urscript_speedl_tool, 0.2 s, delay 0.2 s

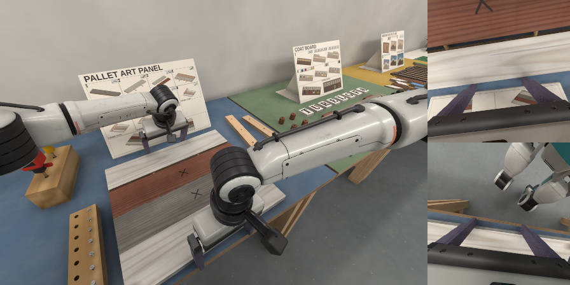R 29 446 154, 0 100 0, -85 0 -52, 128. L -188 439 507, -21 91 35, -85 0 -53, 128. Base. Head 0 40. Camera 458, 0 64 77, 100 0 0

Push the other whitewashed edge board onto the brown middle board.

speedl(in_tool([-0.022, -0.002, 0.006, 0.02, -0.04, 0.00]), a=5) # right
rq_move(0) # right
speedl(in_tool([0.034, -0.005, -0.007, -0.01, 0.05, -0.01]), a=5) # left
rq_move(0) # left
set_base([0.000, 0.000, 0.00])
set_head([0.00, 0.00])
